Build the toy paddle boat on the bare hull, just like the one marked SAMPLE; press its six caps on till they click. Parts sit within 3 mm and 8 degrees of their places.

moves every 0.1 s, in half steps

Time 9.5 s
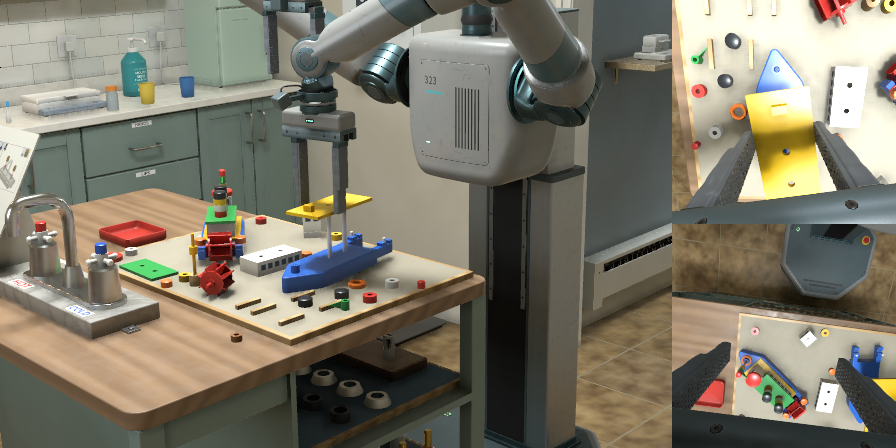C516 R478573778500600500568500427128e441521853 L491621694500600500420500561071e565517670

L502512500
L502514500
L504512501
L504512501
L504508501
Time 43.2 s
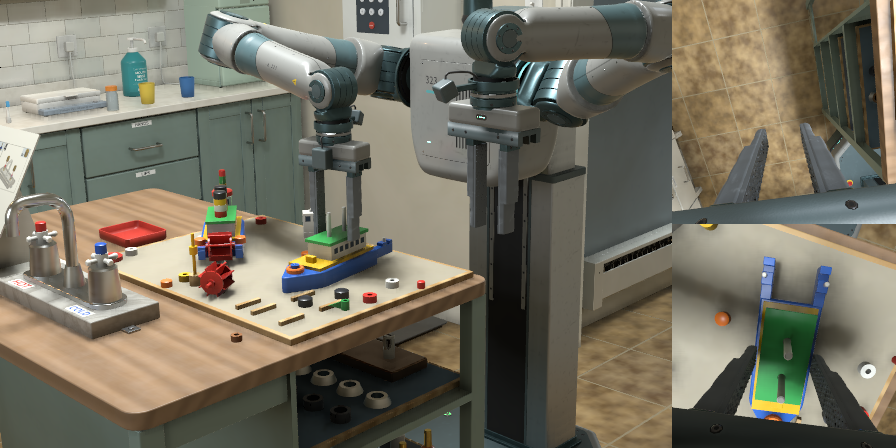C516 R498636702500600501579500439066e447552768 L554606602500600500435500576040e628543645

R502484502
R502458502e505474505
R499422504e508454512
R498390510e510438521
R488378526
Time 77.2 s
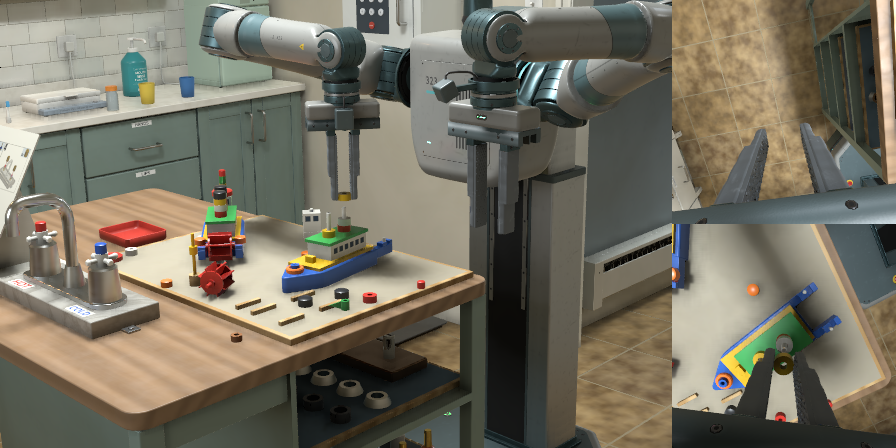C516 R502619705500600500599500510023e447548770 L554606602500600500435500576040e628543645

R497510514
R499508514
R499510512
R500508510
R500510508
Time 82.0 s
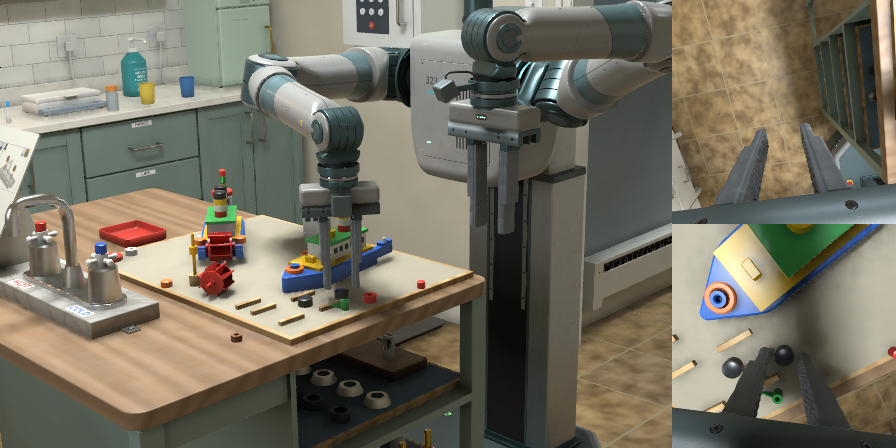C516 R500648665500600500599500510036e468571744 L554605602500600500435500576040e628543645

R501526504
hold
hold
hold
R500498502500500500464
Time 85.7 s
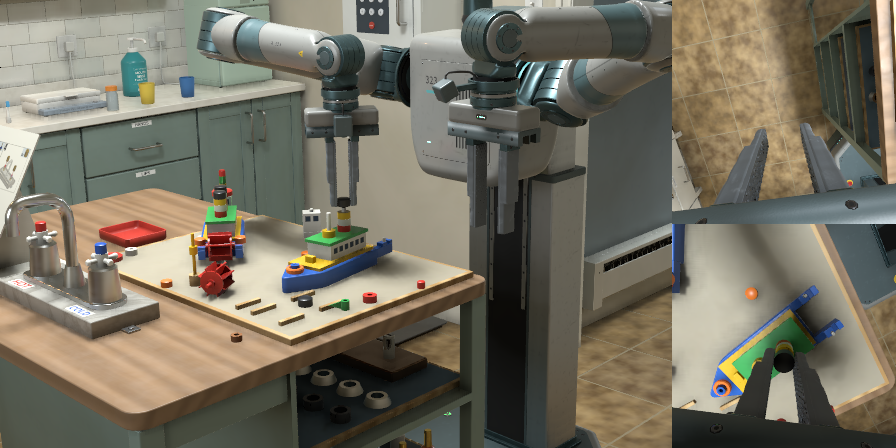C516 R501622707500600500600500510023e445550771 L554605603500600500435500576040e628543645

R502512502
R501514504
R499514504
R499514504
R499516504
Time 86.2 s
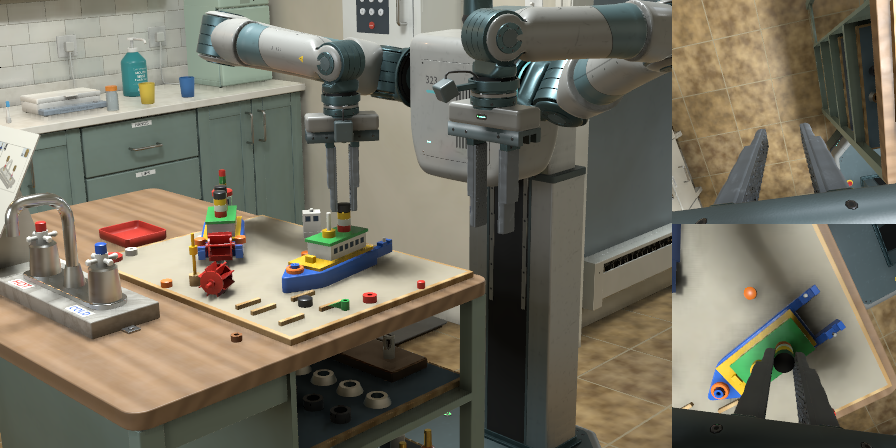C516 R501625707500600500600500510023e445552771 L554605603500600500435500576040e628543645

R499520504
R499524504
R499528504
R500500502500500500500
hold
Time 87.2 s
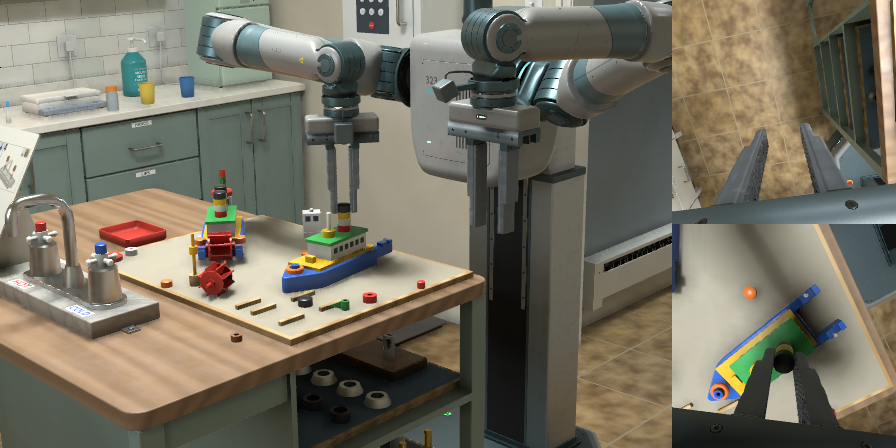C516 R501626707500600500600500509023e445552770 L554605603500600500435500576040e628543645

hold
hold
hold
hold
R502482502
R502454502
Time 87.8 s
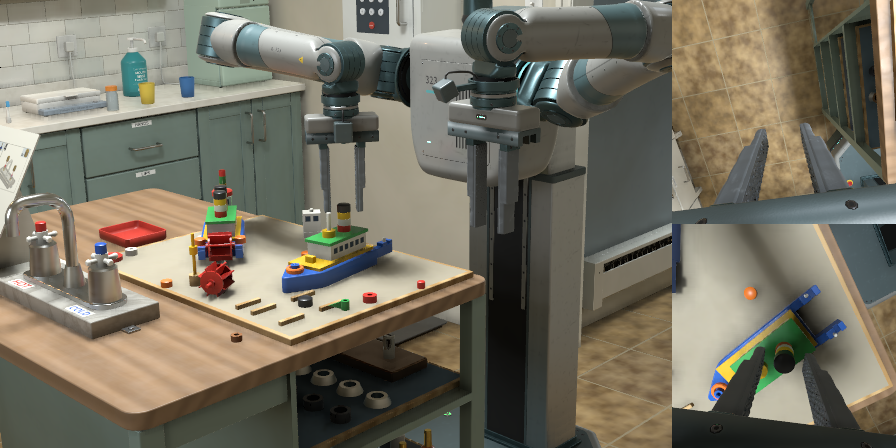C516 R501625707500600500600500509046e445552771 L554605602500600500435500576040e628543645

R500418508
R496388518
R486412546
R473466584e462482567
R461526616500502500500e441510589
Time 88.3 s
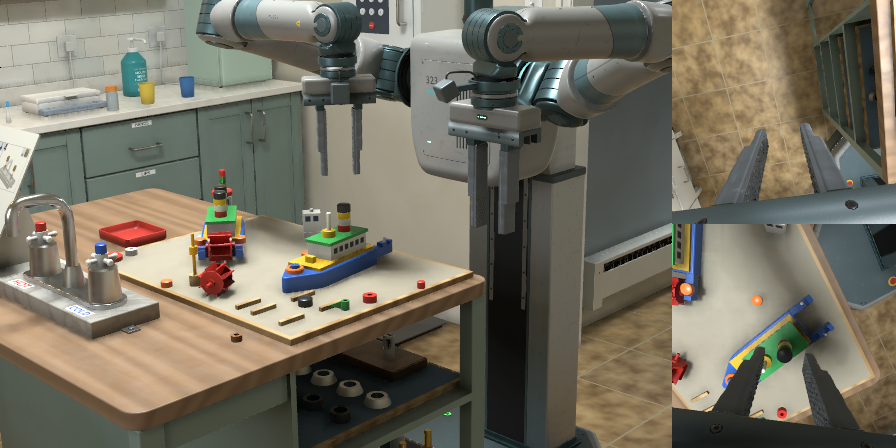C516 R500609713500600499600500510046e444543777 L554605602500600500435500576040e628543645

R456558632e432528602
R458568634502504498500
R458572632
R460572630502504498500
R458570632
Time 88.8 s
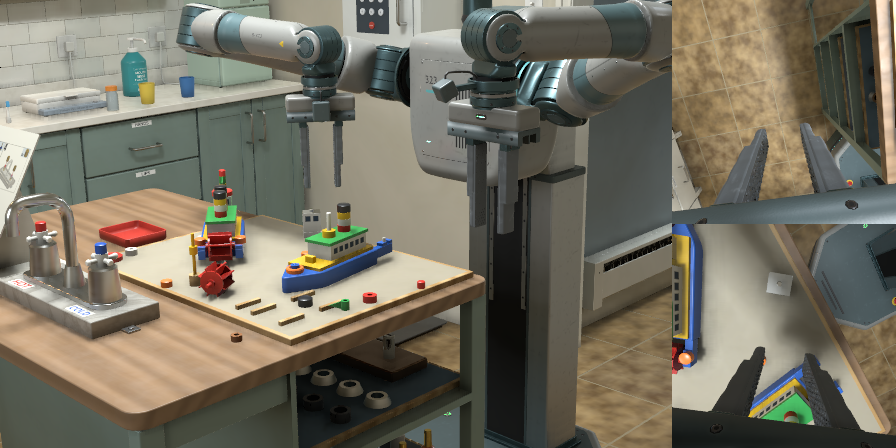C516 R490623740500600499600500507046e430551800 L554605602500600500435500576040e628543645

R463562619
R469550600502502500500
R481532565
R490516535
hold
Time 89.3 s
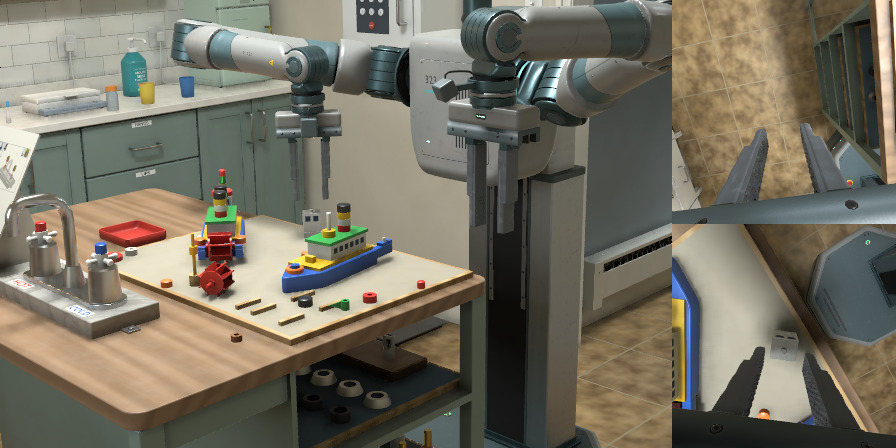C516 R485633759500600499600500506046e424559818 L554605603500600500435500576040e628543645

hold
R502500502
hold
R502522502e497512497
R502556502e494536492
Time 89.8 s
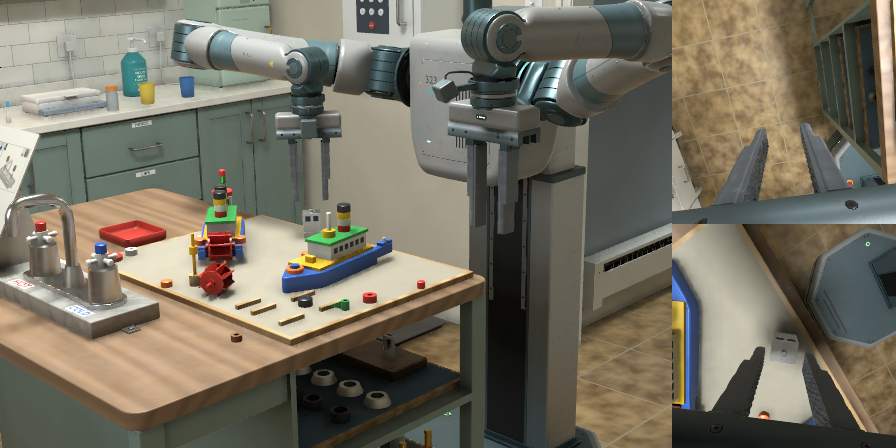C516 R485633759500600500600500506046e424559818 L554605603500600500435500576040e628543645

R502574502e492548490
R499566504
R500540502
hold
hold
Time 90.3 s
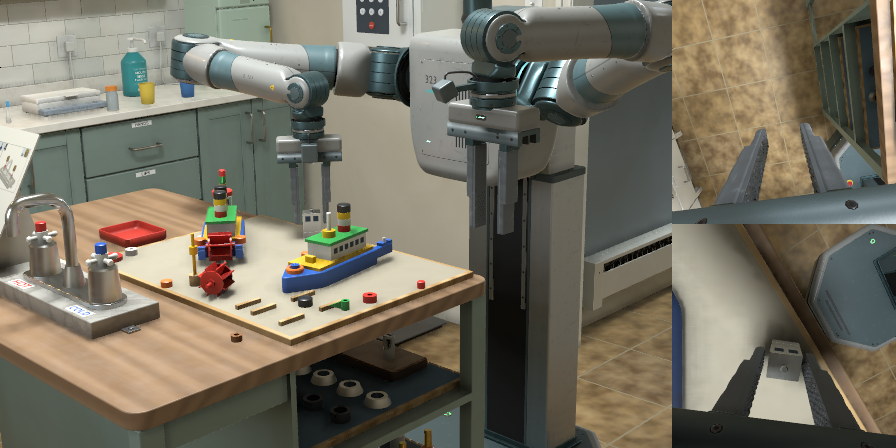C516 R485645759500600500600500506046e423566816 L554606603500600500435500576040e628543645

R502500502
hold
R500500502500500500460
R500500502500500500460
R499498504500500500460
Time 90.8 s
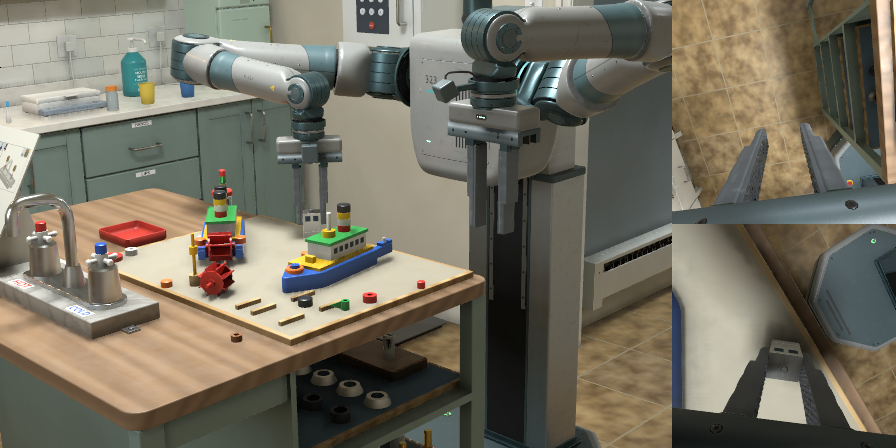C516 R484645759500600500600500506035e423567816 L554605602500600500435500576040e628543645

R501500504498500500490
R502498502498500500490
R501492488500504500490
R500480463500510500500
R499464430500520500500
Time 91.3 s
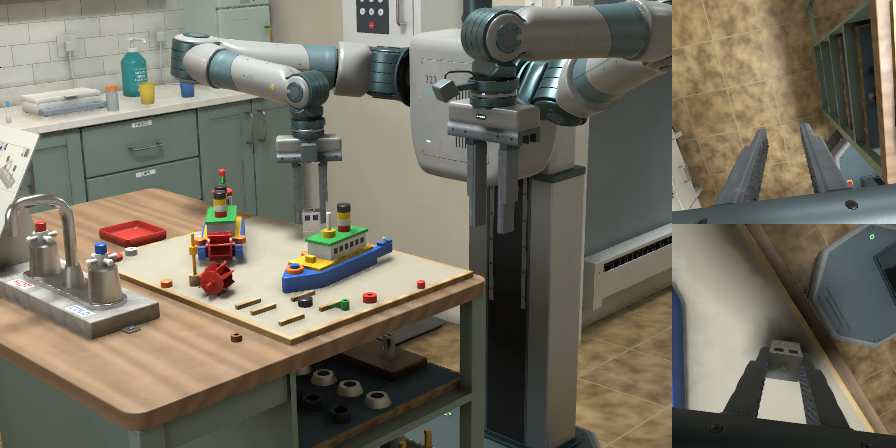C516 R484644755500600500600500503035e423566814 L554605603500600500435500576040e628543645

R502448402500528500500
R502438384500534500500
R502434373498534500500
R502434371498536500500e538458412
R500434373498536502500e545458412
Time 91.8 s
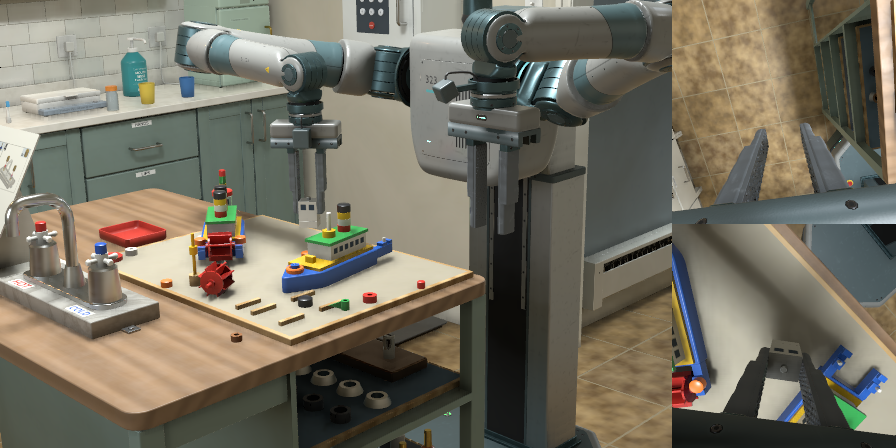C516 R485632733500600501598500481035e429558797 L554606602500600500435500576040e628543645

R500434373498536502500e548458413
R500434373498536502500
R500436373498536502500
R500438371498536502500
R501472377498534502500
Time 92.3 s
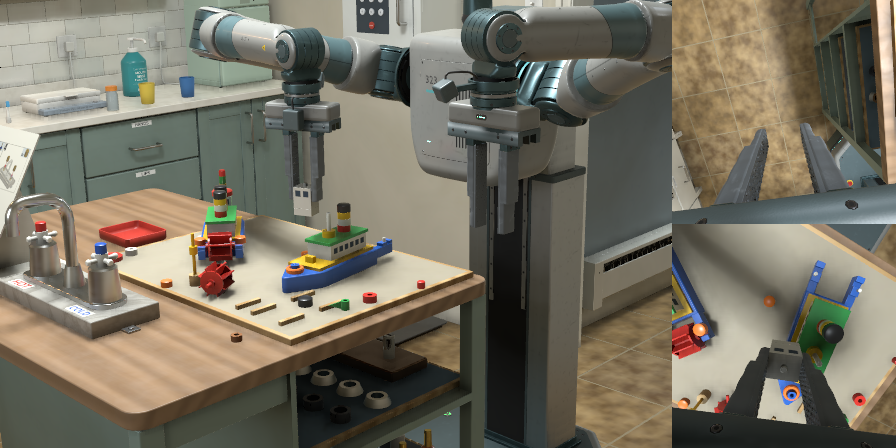C516 R484618702500600501588500453035e441550778 L554606602500600500435500576040e628543645

R501524387498532502500
R500564408498526502500
R499574432498520502500e531546445
R498554456496512501500e520532466
hold
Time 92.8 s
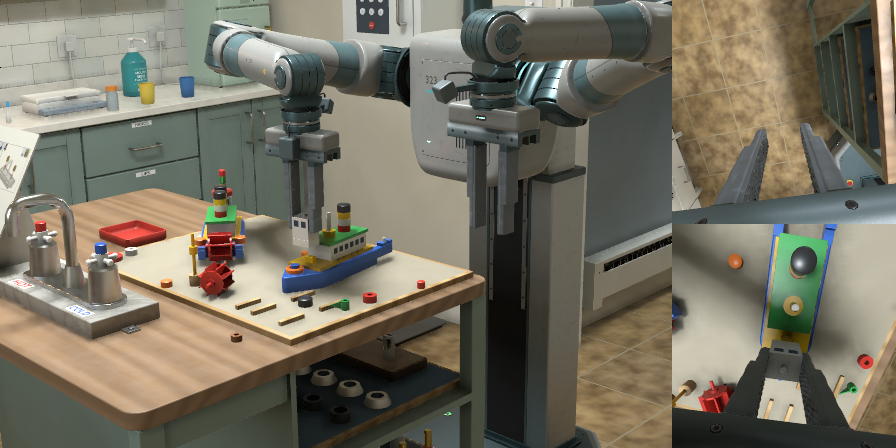C516 R484628685500600500580500439035e450556763 L554606602500600500435500576040e628543645

hold
hold
hold
hold
R501502504
R505504507
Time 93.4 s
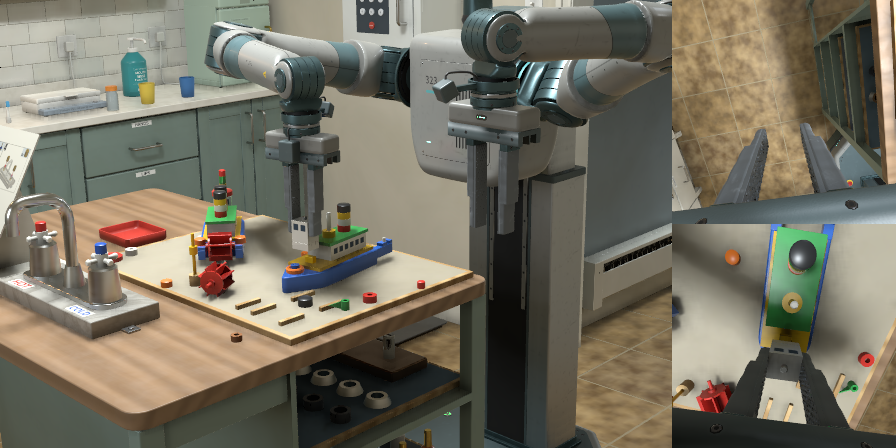C516 R484629684500600500579500439035e450556763 L554606602500600500435500576040e628543645

R506506512
R508508512
R506508512
R506508512
R506508512500500498500
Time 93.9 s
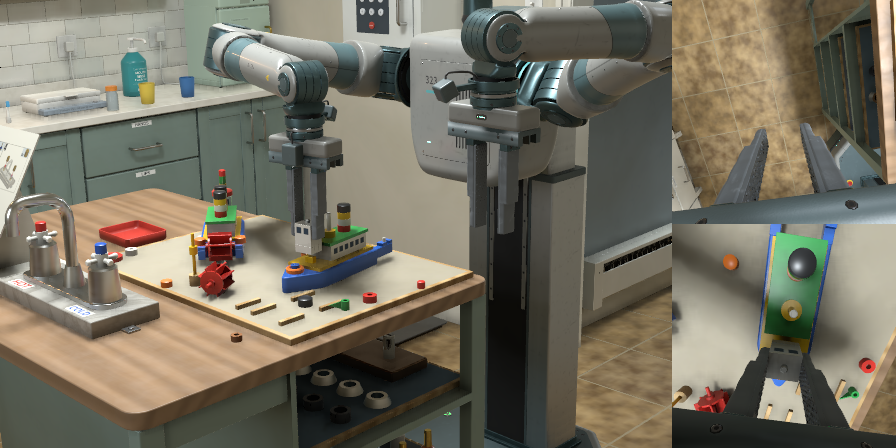C516 R485631686500600500579500439035e449557763 L554605602500600500435500576040e628543645

R506510512
R503512507
R501512504
R500512502
R502512502
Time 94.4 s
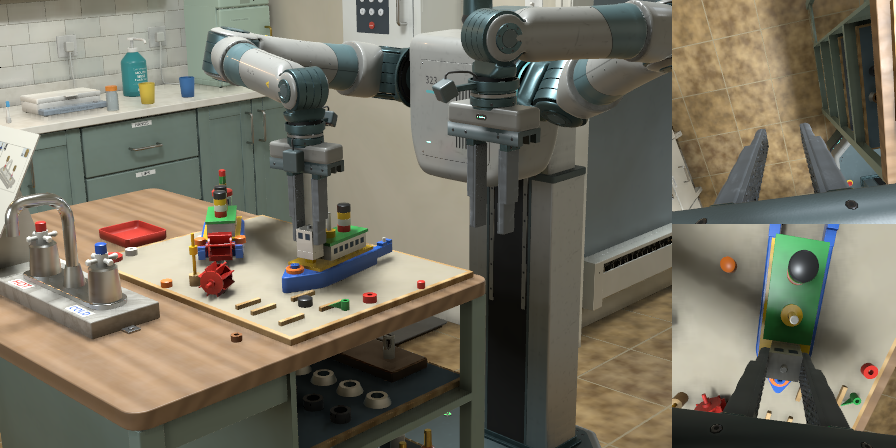C516 R486634687500600500579500439035e448559764 L554605602500600500435500576040e628543645

R502512502
R501512504
R499510504
hold
hold
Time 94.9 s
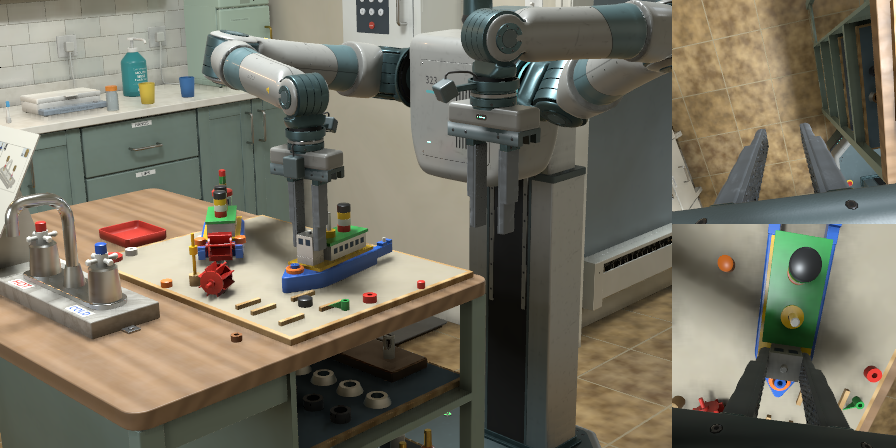C516 R486636687500600500579500439035e448561764 L554605602500600500435500576040e628543645

hold
R502500502500500500518
hold
hold
hold
R500484502
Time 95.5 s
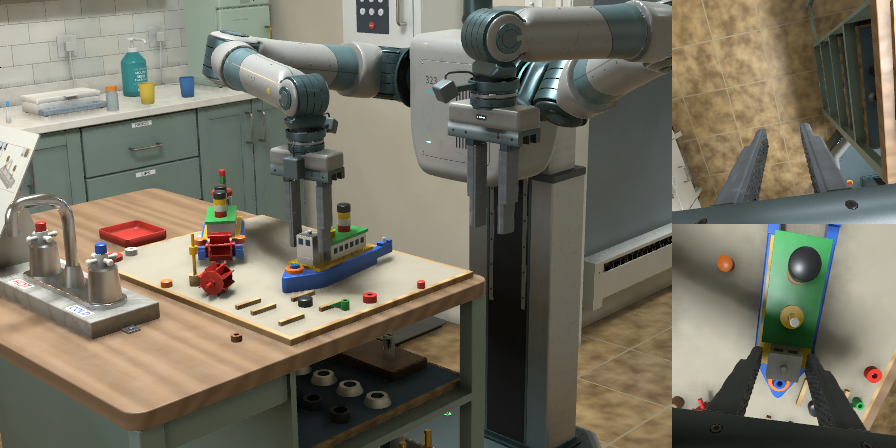C516 R486637687500600500579500439053e448561763 L554606602500600500435500576040e628543645

R500458502
R499422504e510456502
R497386505e513436507
R477382513
R436410529500498502500
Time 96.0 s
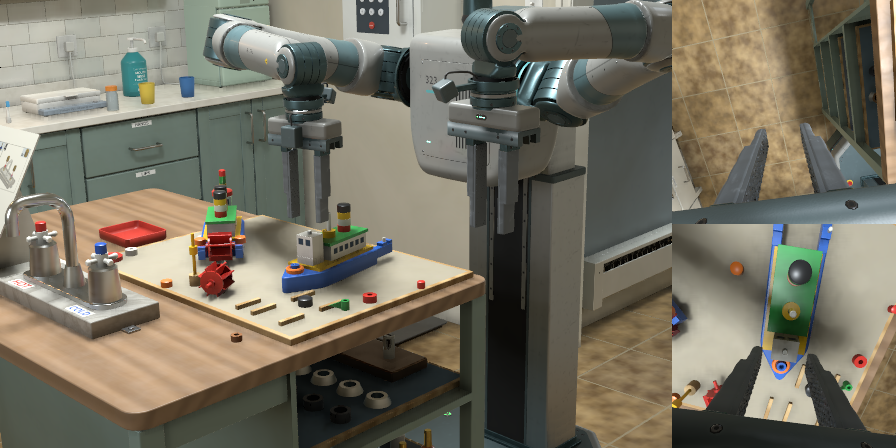C516 R485620687500600500579500439053e449551765 L554605602500600500435500576040e628543645

R393456546500496500500
R366494556500494500500
R359514561500494500500e442522575
R359522561500494500500e446524576
R362522559500494502500e453522571
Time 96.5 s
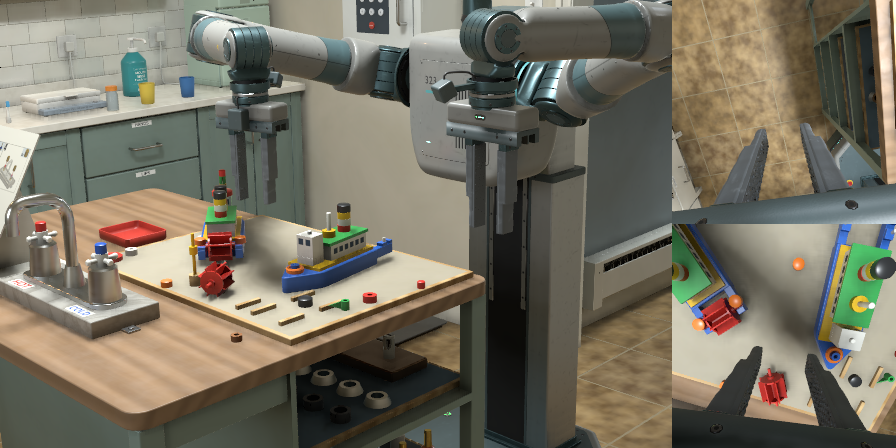C516 R462617697500600500581499442053e438552781 L554606603500600500435500576040e628543645

R362522559502494502500
R362526559502494502500
R360526559500494500500
R360532559500494500500e471532555
R364540558e475534546
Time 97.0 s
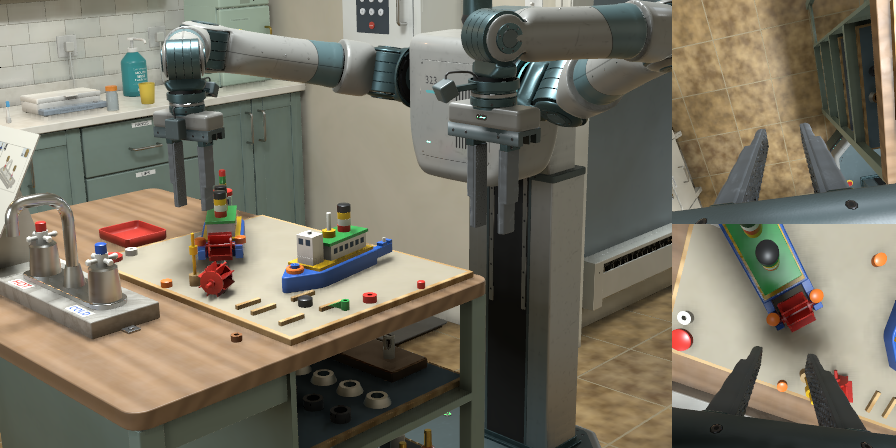C516 R430623710501600500584499446053e430558796 L554606602500600500435500576040e628543645

R368552556500496502500e479536538
R370560557500496502500e481542531
R371564555500494502500e486542528
R373568555500494502500
R386566550
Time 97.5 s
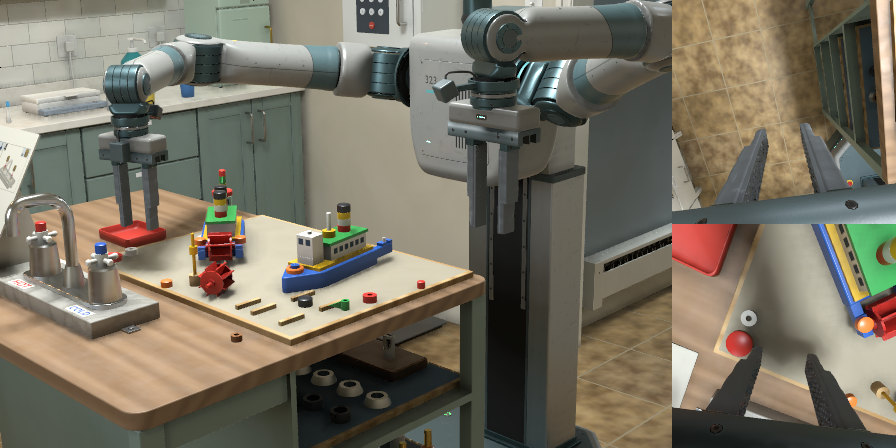C516 R402636721501600500586499450053e426566804 L554605603500600500435500576040e628543645

R406558542500496502500
R434542528
R466522515
hold
hold
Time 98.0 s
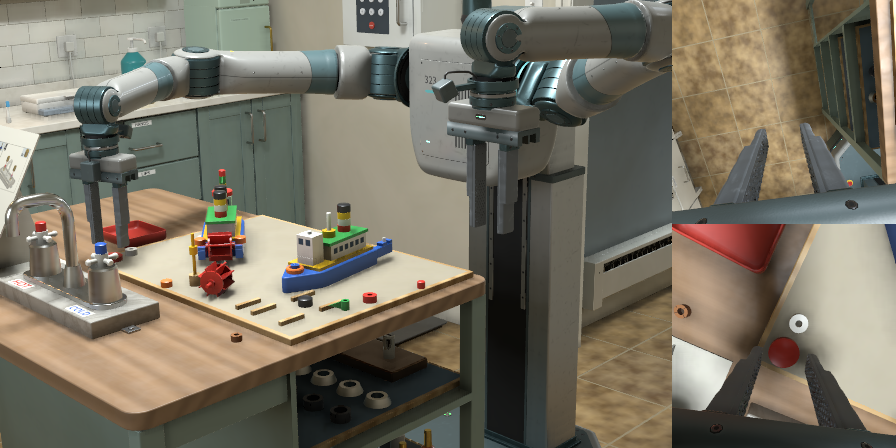C516 R389644727501600500587499451053e425572805 L554605603500600500435500576040e628543645

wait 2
R500498502
R500500502
R500512502
R502528502
R502540502
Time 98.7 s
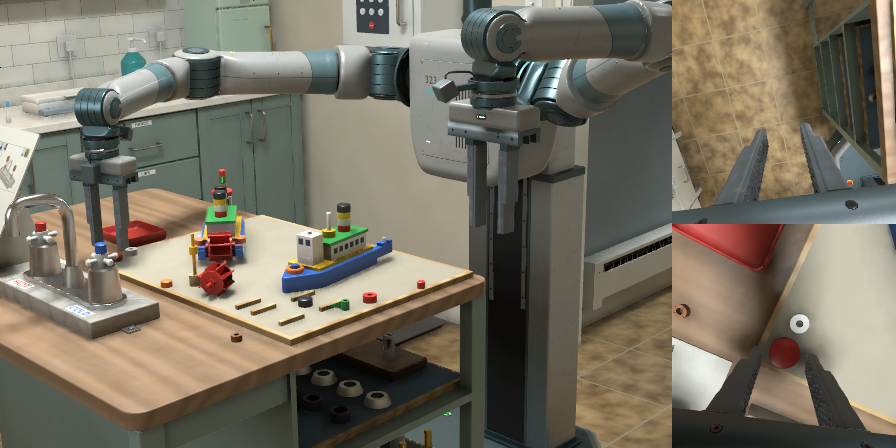C516 R389646727500600500587500451053e425573805 L554605603500600500435500576040e628543645

R500540502
R500528502
hold
hold
hold
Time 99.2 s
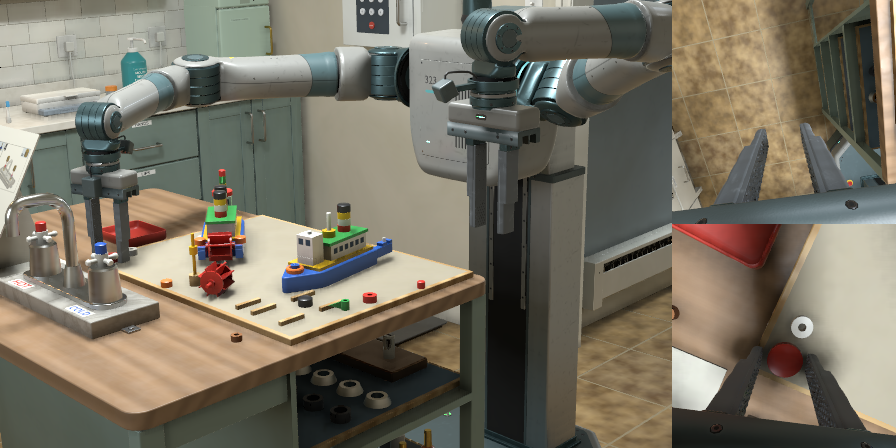C516 R388652727500600500587500451053e425577804 L554605603500600500435500576040e628543645

hold
R502498502
hold
R504498501
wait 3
R502498502500500500460
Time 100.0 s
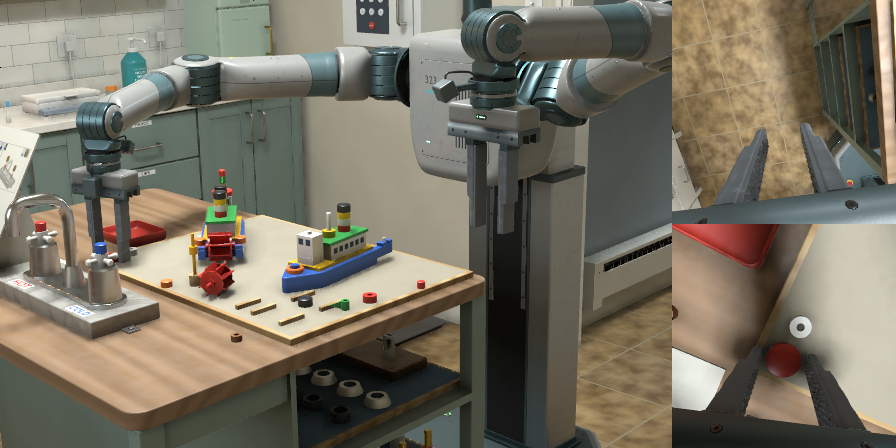C516 R389652727500600500587500451053e425577804 L554605603500600500435500576040e628543645

R502498502500500500460
R502498502500500500460
R502498502500500500490
R502494502500500500490
R503474503500500500490
R509448498e504472491
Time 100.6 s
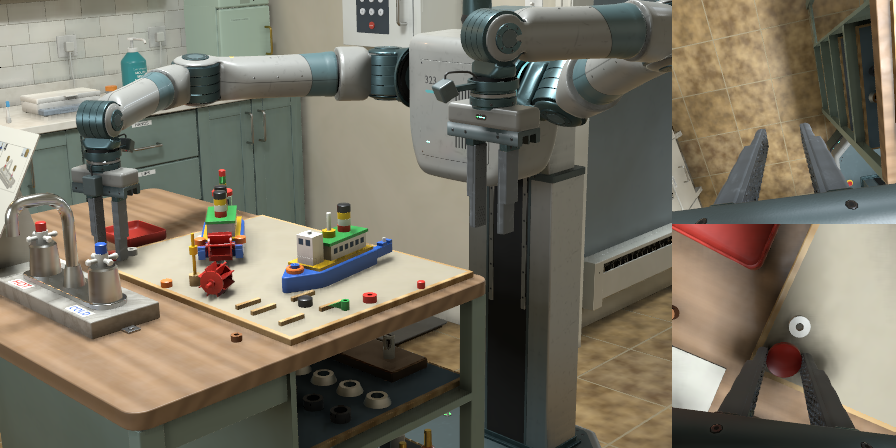C516 R389650727500600500587500451040e425576804 L554605603500600500435500576040e628543645

R540434484e505460489
R577434466500502500500
R611446453 L502498502
R627456447500504500500
R632462444e515478460
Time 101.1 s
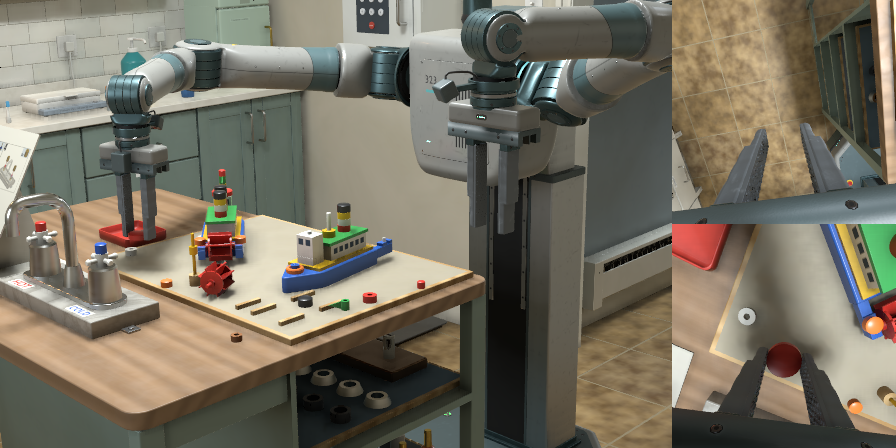C516 R407638718499600500586501450040e426568803 L554606602500600500435500576040e628543645

R632466444500504498500e520476449
R632466444e523476442
R632468444500504498500e527480436
R632472444e531478435
R634474442498504498500
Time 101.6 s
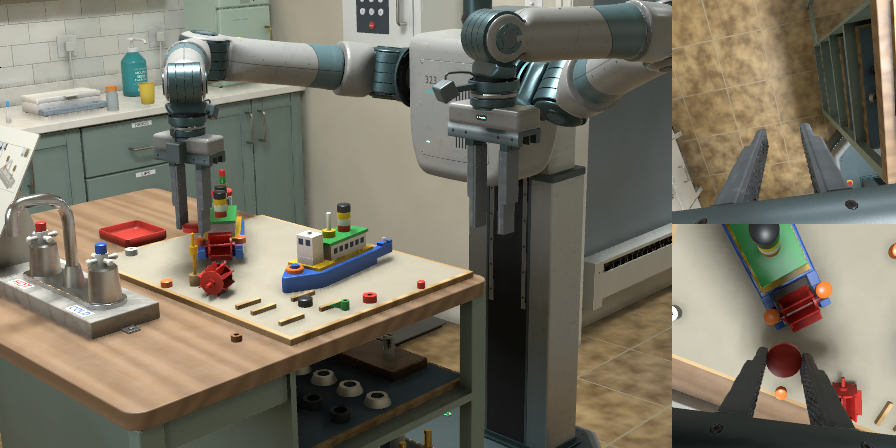C516 R435632705499600500585501448040e430563792 L554606602500600500435500576040e628543645

R634474442
R634474444498504498500
R632476444
R632476444500504500500e555480418
R632476442e562478416
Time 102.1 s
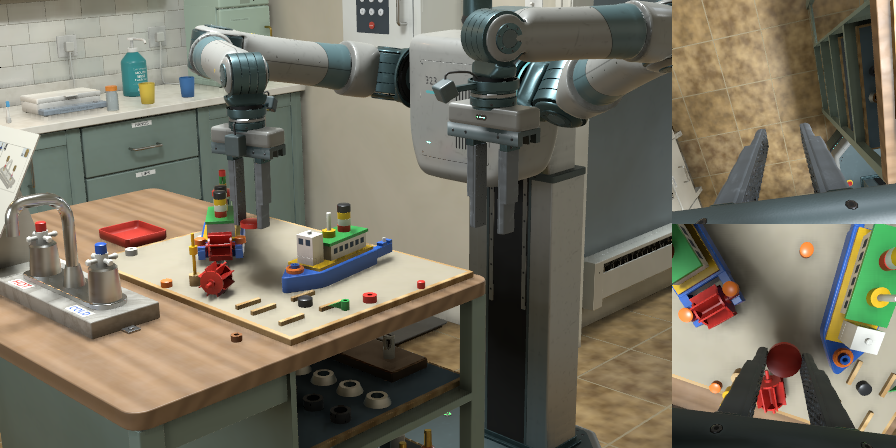C516 R460627693500600500584500446040e439559776 L554606602500600500435500576040e628543645

R630476443500504500500e566480416
R613484452e559490429
R590490463
R554494479
hold
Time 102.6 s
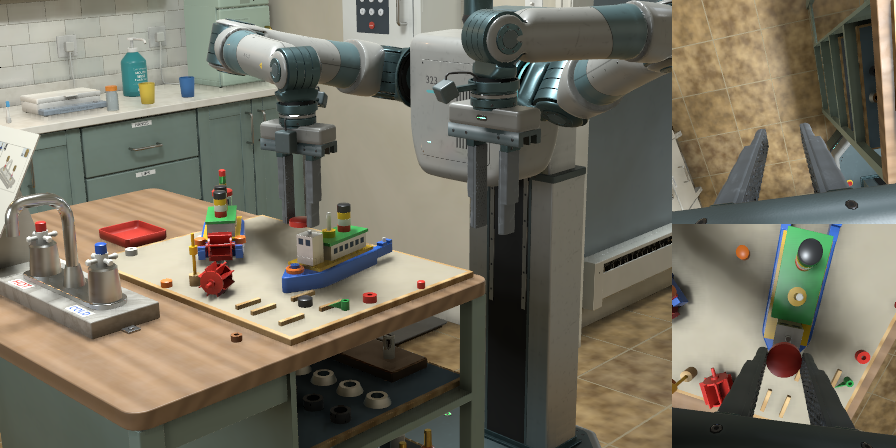C516 R483624683500600501583501444040e451555762 L554606602500600500435500576040e628543645

hold
R502498502
hold
hold
R503500507
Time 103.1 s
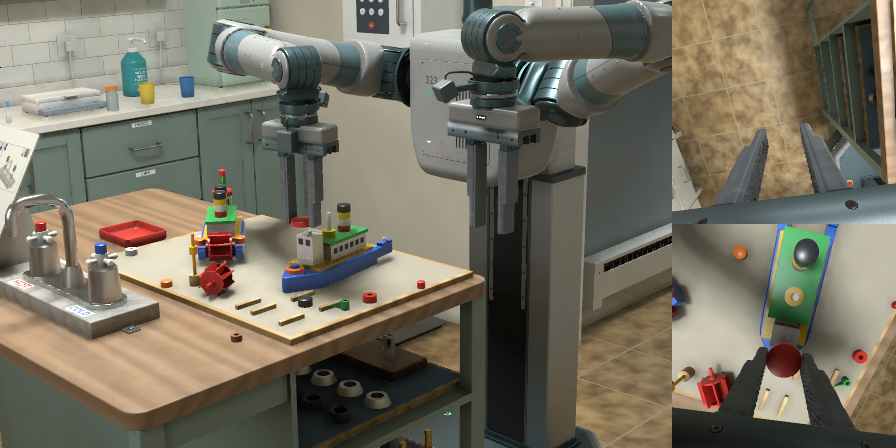C516 R484624683500600500583500444040e451555762 L554606602500600500435500576040e628543645

R504502511
R505504513
R507506514
R507506514
R507506514
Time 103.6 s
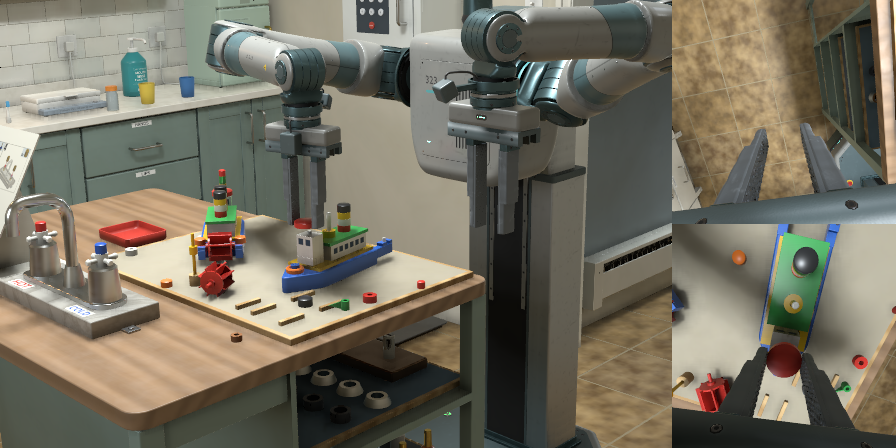C516 R485626685500600500583500444040e450556762 L554606602500600500435500576040e628543645

R507506514
R505506513
R507506514
R506506512
R504508509
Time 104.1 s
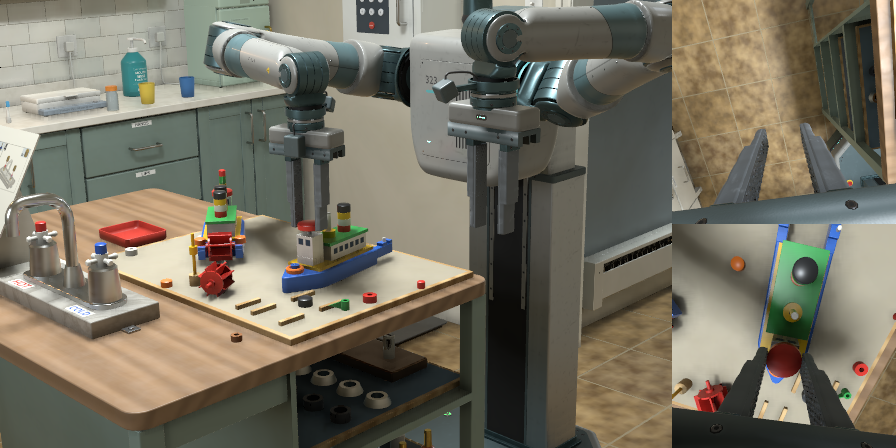C516 R486627687500600500583500444040e449556763 L554606602500600500435500576040e628543645

R501510504
R501512504
R500514502
R502514502
R502516502
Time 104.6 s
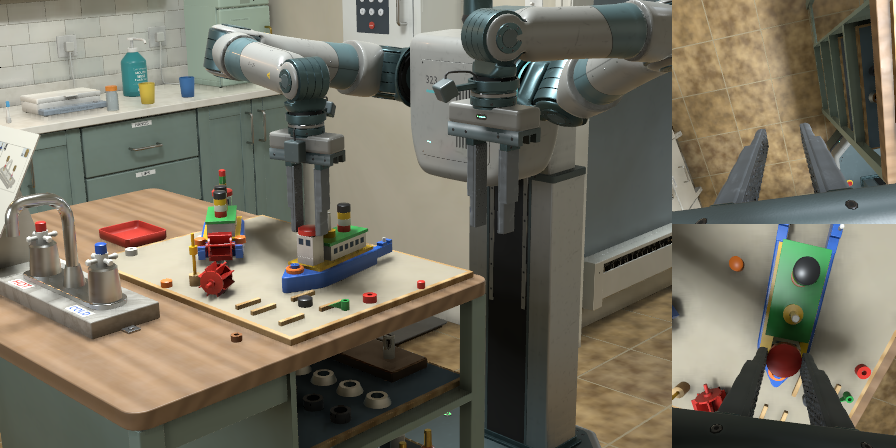C516 R486629687500600500583500444040e449558763 L554605603500600500435500576040e628543645

R500518502
R500520502
R500524502
R502528502
R500500502
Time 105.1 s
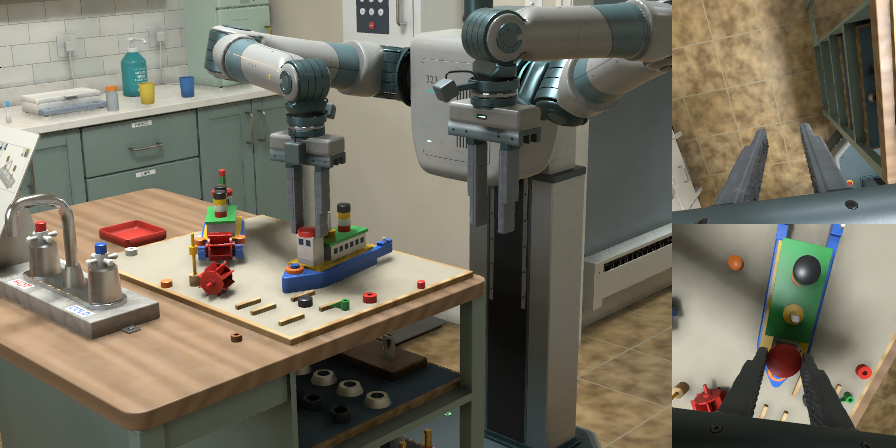C516 R486630687499600500583500444041e449558763 L554605603500600500435500576040e628543645

hold
R500498502
hold
hold
hold
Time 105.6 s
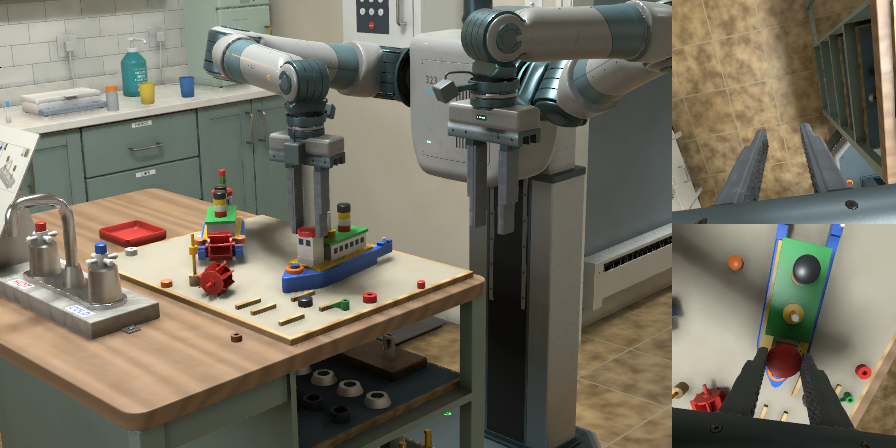C516 R486630687500600500583500444040e449558763 L554606602500600500435500576040e628543645

R501498504498500500515
hold
hold
hold
R500496502
R500476502
